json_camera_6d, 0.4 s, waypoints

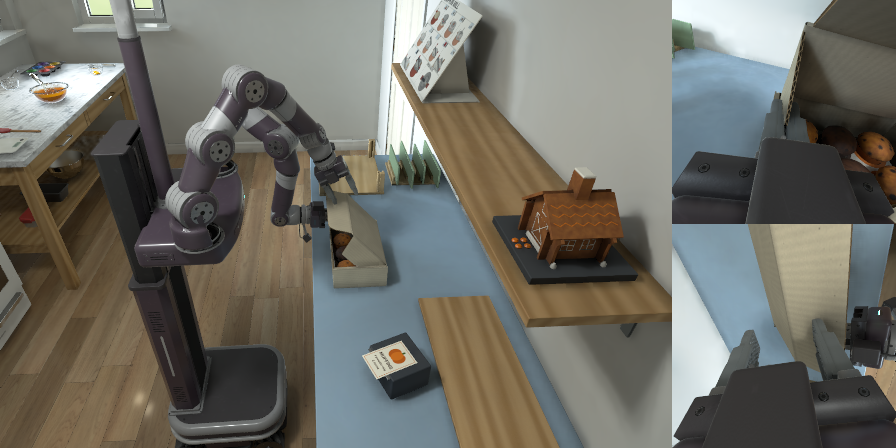R 27 -91 1431, 42 72 55, -90 37 21, 62. L 33 -32 1568, 99 0 11, 9 55 -83, 6. Base. Camera 997, 0 -82 -58
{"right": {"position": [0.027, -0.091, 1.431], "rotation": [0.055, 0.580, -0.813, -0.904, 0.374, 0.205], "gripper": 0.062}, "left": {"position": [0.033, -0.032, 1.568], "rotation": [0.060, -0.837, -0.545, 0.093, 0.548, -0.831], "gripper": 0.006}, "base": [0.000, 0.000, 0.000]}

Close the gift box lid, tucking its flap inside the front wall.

{"right": {"position": [0.030, -0.058, 1.453], "rotation": [0.056, 0.578, -0.814, -0.926, 0.334, 0.173], "gripper": 0.063}, "left": {"position": [0.034, -0.033, 1.567], "rotation": [0.066, -0.837, -0.544, 0.096, 0.548, -0.831], "gripper": 0.000}, "base": [0.000, 0.000, 0.000]}
